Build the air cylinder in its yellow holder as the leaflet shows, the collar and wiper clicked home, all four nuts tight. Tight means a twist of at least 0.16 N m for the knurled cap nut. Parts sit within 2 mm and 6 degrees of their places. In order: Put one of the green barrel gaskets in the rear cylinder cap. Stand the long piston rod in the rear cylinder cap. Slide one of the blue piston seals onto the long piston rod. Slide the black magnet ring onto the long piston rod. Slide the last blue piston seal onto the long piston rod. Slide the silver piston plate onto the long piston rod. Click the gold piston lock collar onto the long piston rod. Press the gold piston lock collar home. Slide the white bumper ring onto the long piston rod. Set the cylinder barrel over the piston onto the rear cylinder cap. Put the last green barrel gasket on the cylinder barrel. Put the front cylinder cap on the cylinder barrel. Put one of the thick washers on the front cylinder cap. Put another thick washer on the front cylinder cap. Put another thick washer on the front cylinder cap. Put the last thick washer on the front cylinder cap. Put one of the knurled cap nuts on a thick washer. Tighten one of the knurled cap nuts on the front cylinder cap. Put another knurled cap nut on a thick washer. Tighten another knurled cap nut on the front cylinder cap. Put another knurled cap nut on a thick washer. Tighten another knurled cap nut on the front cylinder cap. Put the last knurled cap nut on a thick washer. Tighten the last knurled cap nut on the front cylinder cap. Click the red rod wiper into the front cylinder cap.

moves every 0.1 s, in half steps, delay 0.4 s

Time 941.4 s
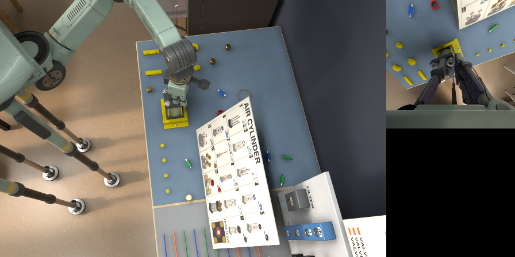C571 R496733358500600500474500403018e447688432

R500520500
R500518500
hold
hold
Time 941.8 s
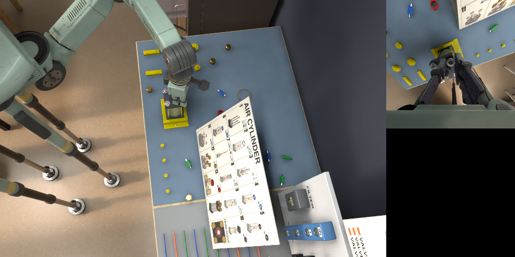C571 R496735358500600500474500403018e447688433

R500500500
hold
R500500500500500500514
R500500500500500500507
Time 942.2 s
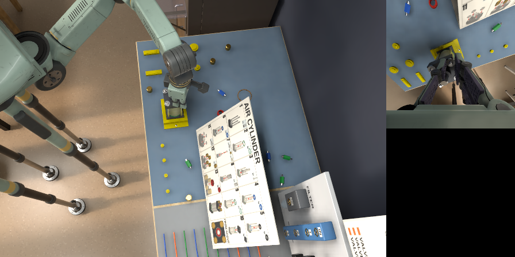C571 R496738358500600500474500403017e447689433

hold
hold
hold
hold
R500474500
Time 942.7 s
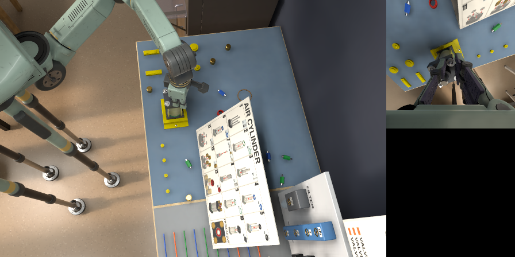C571 R496738358500600500474500403025e447689433

R497448503500500500511
R483436514500502500500
R465440533500504500500
R445470553500506500500
R431502564501508501500e444516565
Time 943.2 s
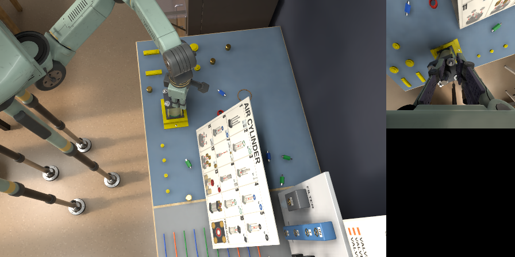C571 R496734358500600499474500403025e446687433

R424522571501510501500e438530571
R424530571501510501500e431536572
R430544565500508503500
R437560558500506503500
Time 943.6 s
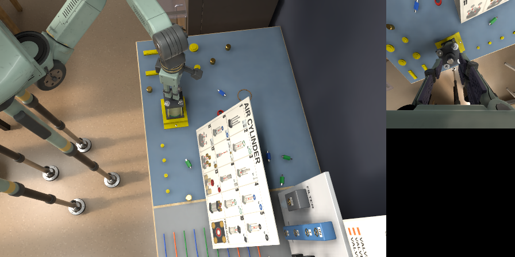C571 R485725368501600500470500405036e437686441

R449578546501506501500
R462590533501504501500
R477598520
R489596511499502501500
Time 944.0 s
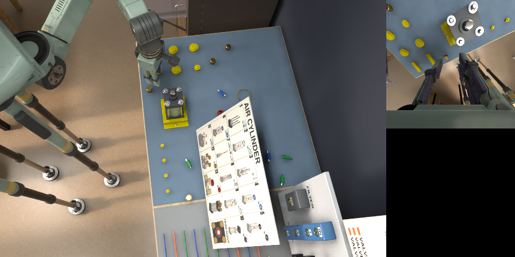C571 R472732380500600500465500406036e422694455

R494580506e496546513
R497556500e501534507
R499530499
hold
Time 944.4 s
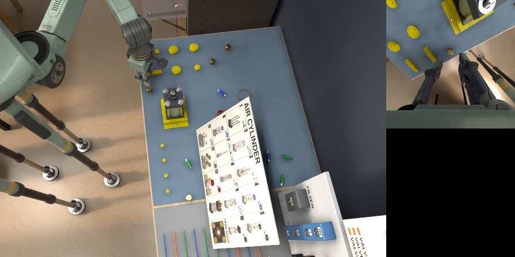C571 R465752386500600500463500407036e416705462

R500500500
hold
R500504500
R500520500
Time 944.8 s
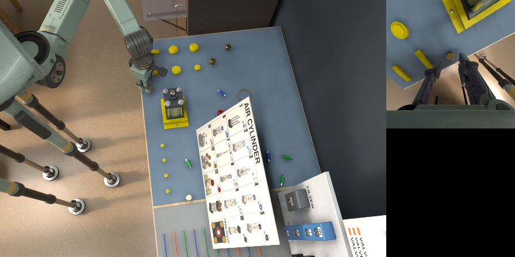C571 R464762386500600500462499407036e416709463

R501538501
R501546501
R501540501501500499475
R501524501
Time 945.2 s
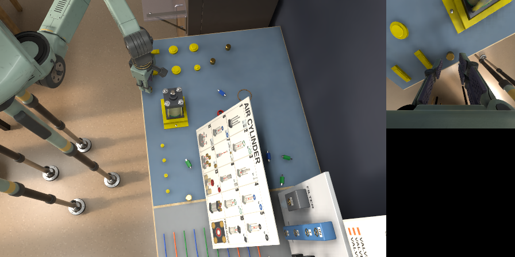C571 R464765386500600500462499407036e416710463

R500510500
hold
hold
hold
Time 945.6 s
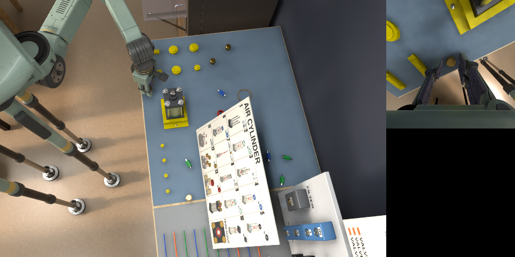C571 R465772387500600500462500407030e417713463

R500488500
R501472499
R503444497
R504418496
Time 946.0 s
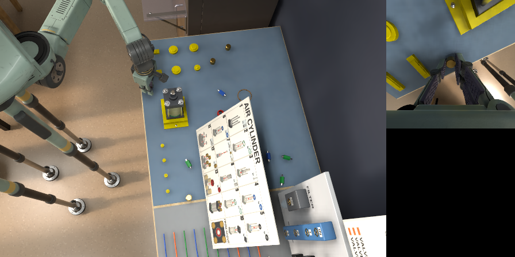C571 R465772387500600500462500407019e417714463

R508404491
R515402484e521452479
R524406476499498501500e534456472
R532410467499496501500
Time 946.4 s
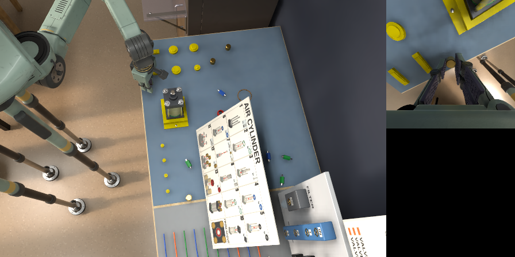C571 R465758386501600500462500407020e417708462

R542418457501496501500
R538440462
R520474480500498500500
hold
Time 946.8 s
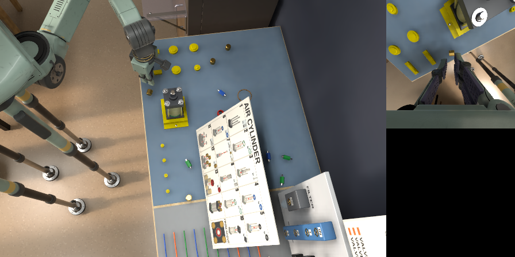C571 R470741382500600499463500407011e423698457

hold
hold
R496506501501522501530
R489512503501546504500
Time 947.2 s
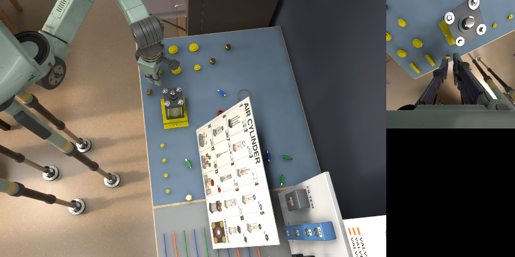C571 R475733377500600500465500406011e428692451

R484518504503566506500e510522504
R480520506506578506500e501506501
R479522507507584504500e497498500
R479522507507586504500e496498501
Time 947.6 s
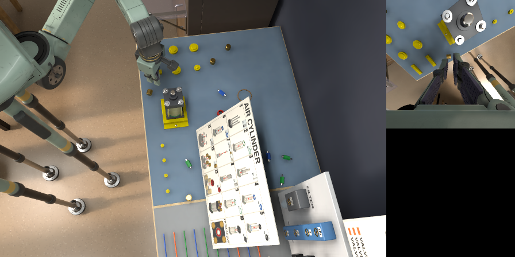C571 R473735377498600501446500416018e429695452

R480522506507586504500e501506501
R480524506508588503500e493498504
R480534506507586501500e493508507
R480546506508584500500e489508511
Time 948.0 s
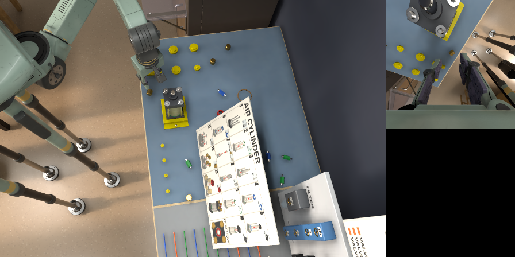C571 R469739378497600506411500455041e429696452

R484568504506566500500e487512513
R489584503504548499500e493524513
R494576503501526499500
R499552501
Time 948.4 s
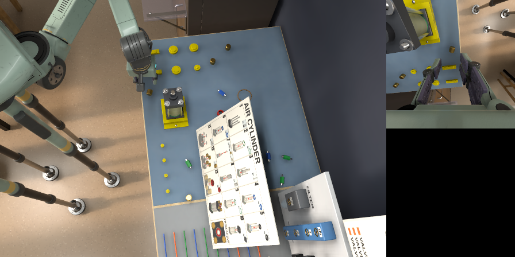C571 R465746380502599513401500516041e428697454

R500528500
hold
R499500499
hold
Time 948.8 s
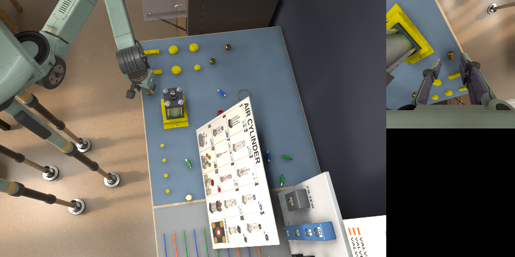C571 R464761380506599514407500538041e427702456

hold
hold
hold
R500500503
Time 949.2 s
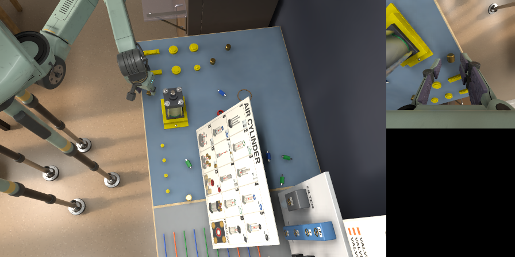C571 R464762380506599514407500537041e427703456

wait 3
R501512499500490500500
R503524497500482500500
R504534501
R503538506500496500500
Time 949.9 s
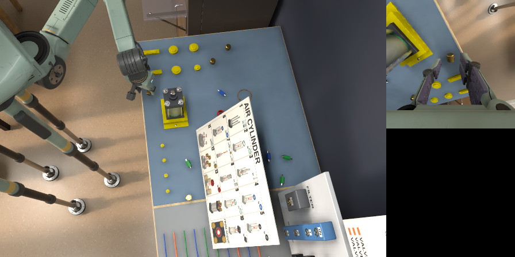C571 R464762380506599514407500537041e427703456

R500538506
R501532504500500500471
R501518501
R500508500
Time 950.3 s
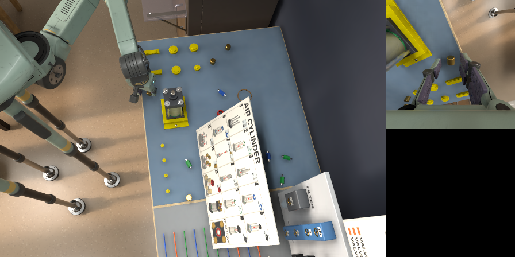C571 R464768380505599514405500530041e428705456

R500502500
hold
hold
hold
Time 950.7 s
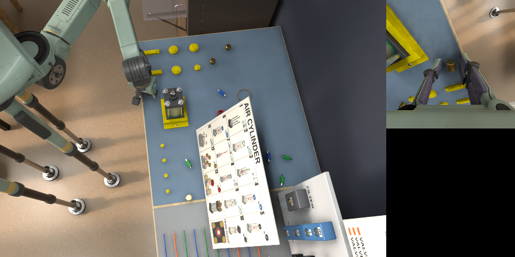C571 R464773381504599514404500530028e429707456

hold
R500480500
R500462500499498501500
R499452501492494503500
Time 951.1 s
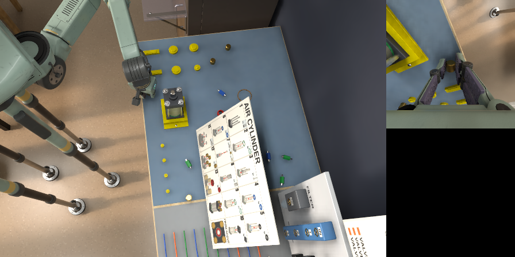C571 R464773381504599514404500530020e429707456

R497456503482490504500
R499474504473484507500
R500492503469480509500
R499502501465480507500
